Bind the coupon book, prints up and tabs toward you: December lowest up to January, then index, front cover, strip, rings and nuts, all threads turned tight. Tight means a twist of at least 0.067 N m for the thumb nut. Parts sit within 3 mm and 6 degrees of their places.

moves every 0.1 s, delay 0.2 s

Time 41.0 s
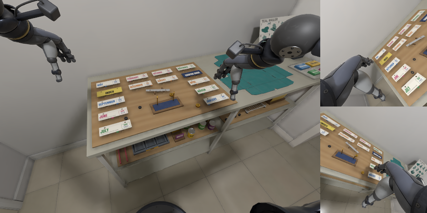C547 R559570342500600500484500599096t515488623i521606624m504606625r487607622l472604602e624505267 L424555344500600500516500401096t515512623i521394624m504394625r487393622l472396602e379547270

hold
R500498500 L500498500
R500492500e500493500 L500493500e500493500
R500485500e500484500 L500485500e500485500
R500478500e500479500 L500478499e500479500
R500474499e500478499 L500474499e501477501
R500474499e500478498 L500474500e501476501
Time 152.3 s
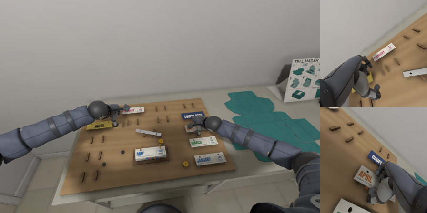C547 R556668361500600500485500599025t516519606i516575607m506544571r490541563l479539557e615598283 L440640359503600500515499401037t515489613i515418614m506457575r490460566l478461559e389580275

Ri500498500 L458499532500500502500
L463499528
L469499524501500501500
L477500518
L485500512
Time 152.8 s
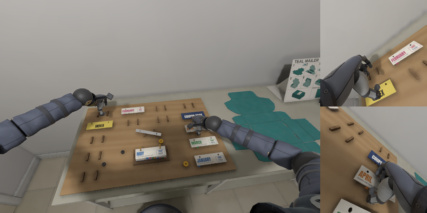C547 R555668361500600500485500599025t516519607i516574608m506543569r490541562l479540556e615598282 L419640375501600499515499401037t515489613i515418614m506457575r490460566l478461559e390576278

L492499506
hold
hold
hold
hold
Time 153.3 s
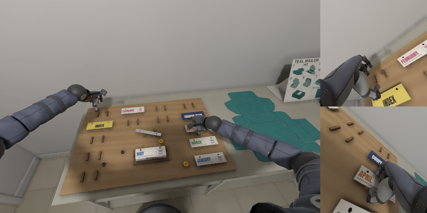C547 R555668361500600500485500599025t516519607i516574608m506543569r490541562l479540556e615598283 L413639379501600500515500401037t515489613i515418614m506457575r490460566l478461559e391576280

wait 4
R501497500
R501494500
R500489500
R500483500
R500473500t500502499
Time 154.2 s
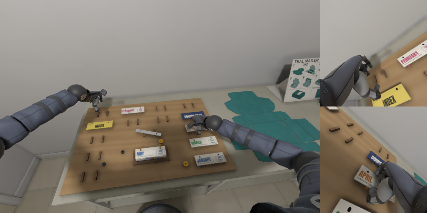C547 R556666361500600500485500599025t516519607i516574608m506543569r490541562l479540556e616598283 L413640379500600500515500401037t515489613i515418614m506457575r490460566l478461559e391576280

R499465499
R493458496
R485456492
R471466486 L500500500
R460480480e487506512
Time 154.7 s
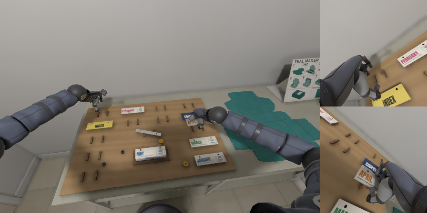C547 R552647360500600501485499599024t516520606i516574608m506543569r490541562l479540556e619591284 L413639379500600500515500401037t515489613i515418614m506457575r490460566l478461559e391576280

R453492477
R452499476
R452503476
R452503476500499500500
R452503476
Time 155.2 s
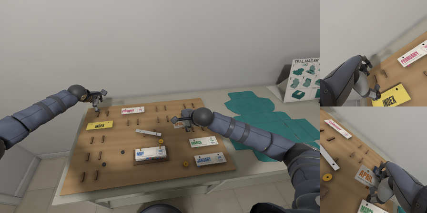C547 R530642348500600500485500599024t516520606i516574608m506543569r490541562l479540556e608600290 L413640379500600500515500401037t515489613i515418614m506457575r490460566l478461559e391576280

R454503476e464519511
R459502479e467515510
R466501483e471512507
R475501487
R483501491
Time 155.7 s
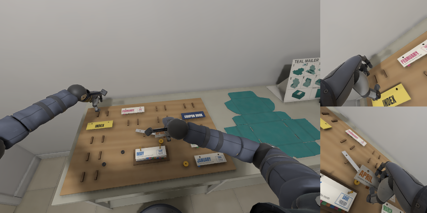C547 R507643336500600501484500599024t516520606i516574608m506543569r490541562l479540556e590609294 L413640379501600500515500401037t515489613i515418614m506457575r490460566l478461559e391576280

R491501495
hold
hold
hold
R495501494
R488503487
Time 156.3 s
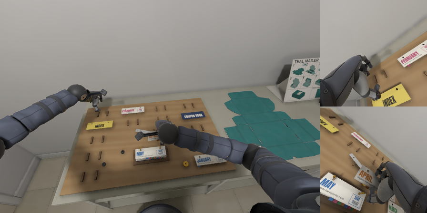C547 R502643333500600500484500599024t516520606i516574608m506543569r490541562l479540556e585611295 L413640379500600500515500401037t515489613i515418614m506457575r490460566l478461559e391576280

R479506479
R473508474
R471509473
R474509475501500499500e474509496
R483510484
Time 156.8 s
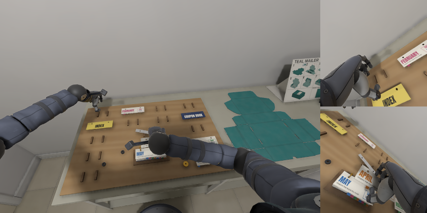C547 R492647322500600501484500599024t516520606i516574608m506543569r490541562l479540556e575616292 L413640379500600500515500401037t515489613i515418614m506457575r490460566l478461559e391576280

R492510494
R498509499
R500505500
R500503500
R500503500
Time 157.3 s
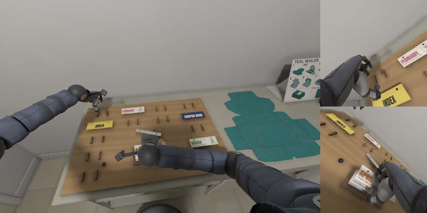C547 R487651318501600501484499599024t516520606i516574608m506543569r490541562l479540556e570618291 L413640379500600500515500401037t515489613i515418614m506457575r490460566l478461559e391576280

R500504500
R501504500
R501504500
R500504500
hold
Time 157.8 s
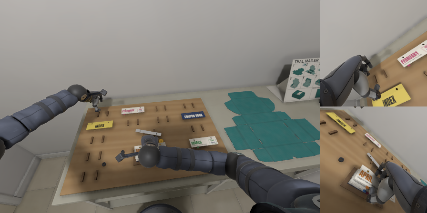C547 R487653318501600501484499599024t516520606i516574608m506543569r490541562l479540556e571618290 L413640379501600500515500401037t515489613i515418614m506457575r490460566l478461559e391576280

hold
hold
R500504500
R501509500500500501500
R501511500t500501500i500499500
R501509500t500499500i500501500
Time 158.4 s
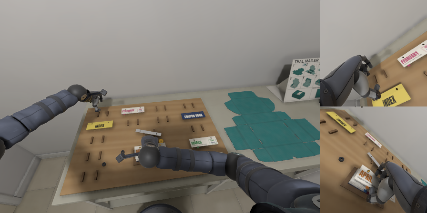C547 R487655318501600501484499599024t516520606i516574608m506543569r490541562l479540556e571619289 L413640379501600500515500401037t515489613i515418614m506457575r490460566l478461559e391576280

R500505500t500498501i500502500
R500502500t499496502i499504500
Rt499495504i499504502
Rt499493507i499507507m500500502r500500502l500500502
Rt499496504i499504506m500500504
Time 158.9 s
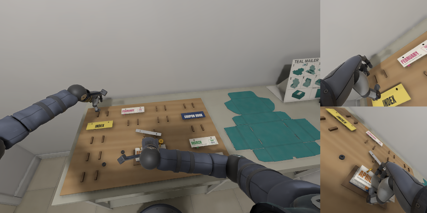C547 R487658318500600501484499599029t516517608i516577608m506543569r490541562l479540556e572619288 L413640379501600500515500401037t515489613i515418614m506457575r490460566l478461559e391576280

Rt500498502i500502503r500500502
Rm500500503r500500502l500500501
hold
Rr500500502l500499501
Rt500499500
hold
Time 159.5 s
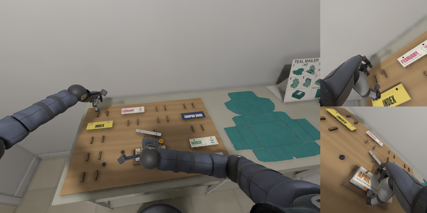C547 R487658318500600501484499599036t515512613i515582614m506543574r490540566l478540559e572619288 L413640379501600500515500401037t515489613i515418614m506457575r490460566l478461559e391576280

Rl501500501
R500498500
R500492500
R500485500
R500475500e497494509
R503468500e498492512
R516469504
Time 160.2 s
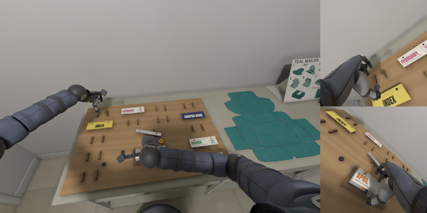C547 R487652318500600501484499599037t515511613i515582614m506543574r490540566l479539560e571618290 L413640379500600500515500401037t515489613i515418614m506457575r490460566l478461559e391576280

R531477508
R544489511
R550501512e550487492
R552506512499501500500e554483488
R551507512e552480486
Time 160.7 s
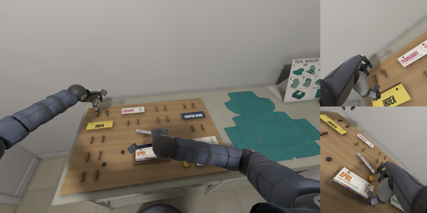C547 R504643323500600501484499599037t515511613i515582614m506543574r490540566l479539560e587613291 L413640379501600500515500401037t515489613i515418614m506457575r490460566l478461559e391576280

R551507513e550477483
R551507513e548475482
R551506513e545471481
R551506512
R550506512
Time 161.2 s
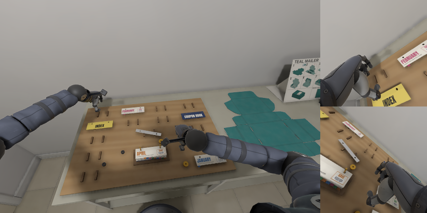C547 R528646329500600500485500599037t515511613i515582614m506543574r490540566l479539560e609603285 L413640379501600500515500401037t515489613i515418614m506457575r490460566l478461559e391576280

R548507512
R543506511
R536505509
R527503507
R518502504
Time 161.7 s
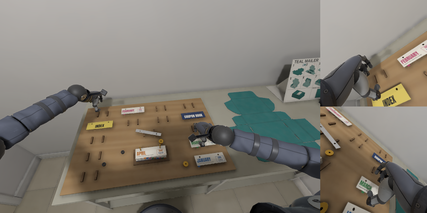C547 R554650337500600500485500599037t515511613i515582614m506543574r490540566l479539560e628585274 L413640379501600500515500401037t515489613i515418614m506457575r490460566l478461559e391576280

R509501502
hold
R500500500
hold
R500501500
R500505500
R500511500
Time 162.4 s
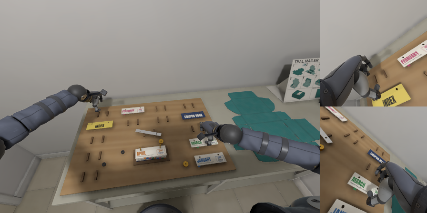C547 R559650338500600500485500599037t515511613i515582614m506543574r490540566l479539560e631582272 L413640379500600500515500401037t515489613i515418614m506457575r490460566l478461559e391576280

R500518500
R500524499
R500526499
R500524500
R500518500e496506502
